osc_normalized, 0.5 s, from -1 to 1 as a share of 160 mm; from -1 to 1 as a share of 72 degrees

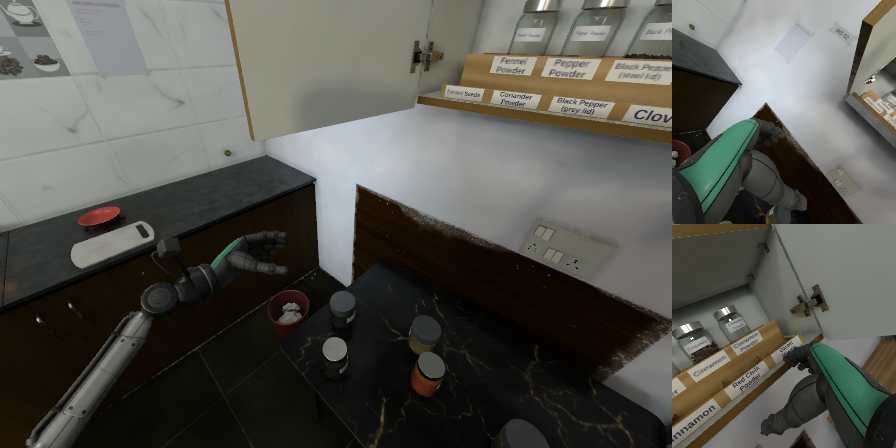R 294 -668 1416, 88 -35 -31, -29 -93 24, 92, tips 15 -7 124, 21 100 126, 3 100 126, -13 101 122, -27 97 106. L 494 116 1166, 18 -97 -15, -98 -18 0, 91, tips 15 6 124, 21 -100 125, 4 -100 125, -13 -100 122, -28 -99 105. Base. Head 0 36. Camera 88 0 1529, 81 0 -58, 0 -100 0

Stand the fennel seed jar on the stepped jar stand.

[0.114, 0.290, -0.822, -0.083, 0.248, 0.140, -0.92, 0.000, 0.000, 0.000, 0.000, 0.000, 0.000, 0.000, 0.000, 0.000, 0.000, 0.000, 0.000, 0.000, 0.000, 0.000, 0.000, 0.000, 0.000, 0.000, 0.000, 0.000, -0.89, 0.000, 0.000, 0.000, 0.000, 0.000, 0.000, 0.000, 0.000, 0.000, 0.000, 0.000, 0.000, 0.000, 0.000, 0.000, 0.000, 0.000, 0.000, 0.000, 0.000]
